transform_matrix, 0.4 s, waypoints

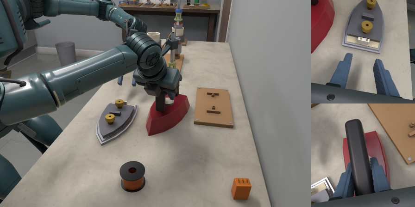R 581 13 77, 17 59 -79, 96 -27 0, 26. L 437 99 62, 1 -74 -67, -100 -1 -1, 38. Base. Camera 663 -575 401, -16 84 -51, 98 19 0
right matrix: 0.219 0.961 0.166 0.581 0.761 -0.275 0.588 0.013 0.611 -0.003 -0.792 0.077; gripper: 0.026
left matrix: 0.003 -1.000 0.014 0.437 -0.671 -0.012 -0.742 0.099 0.742 -0.007 -0.671 0.062; gripper: 0.038
base: 0.000 0.000 0.000

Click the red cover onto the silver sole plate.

right matrix: 0.177 0.976 0.130 0.567 0.774 -0.219 0.595 0.008 0.608 -0.005 -0.794 0.114; gripper: 0.000
